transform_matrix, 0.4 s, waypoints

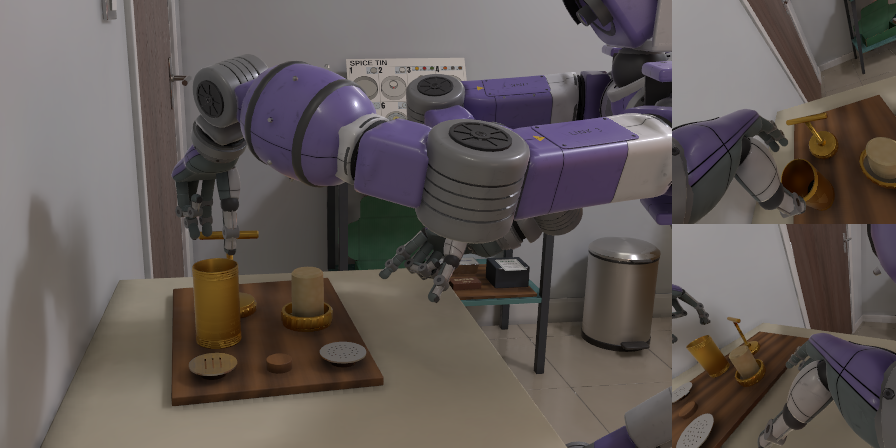R 410 89 68, 55 55 -63, 71 -71 0, 64, tips 15 -7 124, 15 100 125, 6 44 74, -10 40 67. L 653 201 156, -1 0 -100, -71 71 0, 72, tips 15 -3 124, 24 -90 126, 6 -90 125, -10 -40 66. Camera 322 1101 438, 18 -95 -27, -98 -19 0
right matrix: 0.443 0.707 0.551 0.410 0.447 -0.707 0.547 0.089 0.777 0.004 -0.629 0.068; gripper: 0.064; thumb: 0.015 -0.007 0.124; index: 0.015 0.100 0.125; middle: 0.006 0.044 0.074; ring: -0.010 0.040 0.067
left matrix: -0.708 -0.707 -0.006 0.653 -0.707 0.708 -0.004 0.201 0.007 0.001 -1.000 0.156; gripper: 0.072; thumb: 0.015 -0.003 0.124; index: 0.024 -0.090 0.126; middle: 0.006 -0.090 0.125; ring: -0.010 -0.040 0.066

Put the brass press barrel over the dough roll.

right matrix: 0.443 0.707 0.551 0.409 0.447 -0.707 0.548 0.090 0.777 0.004 -0.629 0.068; ring: -0.010 0.040 0.066
left matrix: -0.705 -0.709 0.005 0.654 -0.709 0.705 0.001 0.204 -0.004 -0.002 -1.000 0.101
